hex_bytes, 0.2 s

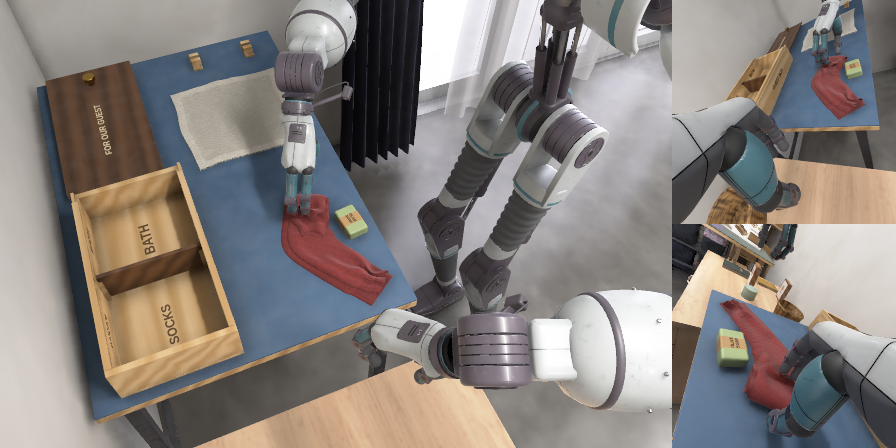R -71 1002 818, -1 98 -19, -11 -19 -97, 58, tips 22 19 153, 30 97 155, 6 97 154. L 97 888 388, 0 100 1, 84 0 -54, 52, tips 21 -22 153, 30 -94 154, 6 -94 154. Camera 1038, 0 80 59, 100 0 0

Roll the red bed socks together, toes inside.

8017F78758817F97FF9748008348008007CB8008007CE8008008008008008008008FB800800800800800800800800800
